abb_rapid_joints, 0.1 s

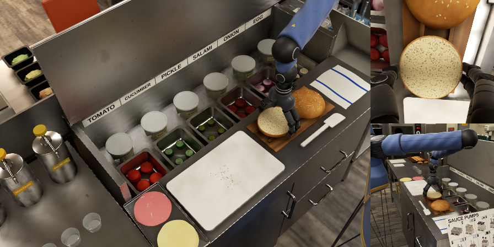R joints 106 59 -127 135 -68 -10 7, 503 -335 151, 0 0 -100, -90 44 0, 142, tips 0 -88 177, 15 76 179, -15 77 178. Torso joints 787. Base. Camera 379 702 1369, 30 -57 -77, -92 -39 -7
MoveAbsJ [105.7,59.3,-126.7,134.7,-68.2,-10.3,7.0], vmax, fine, tool0;
g_MoveTo 141.8;
Set_thumb [0.0,-88.1,177.2];
Set_index [15.2,75.7,178.6];
Set_middle [-15.2,76.7,178.1];
Set_torso [787.1];
Set_base [0.0,0.0,0.0];

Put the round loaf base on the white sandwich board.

MoveAbsJ [106.0,59.3,-126.5,134.9,-68.5,-10.1,7.2], vmax, fine, tool0;
g_MoveTo 125.3;
Set_thumb [0.0,-80.2,179.2];
Set_index [15.2,68.8,179.5];
Set_middle [-15.2,68.8,179.1];
Set_base [0.1,0.2,0.0];
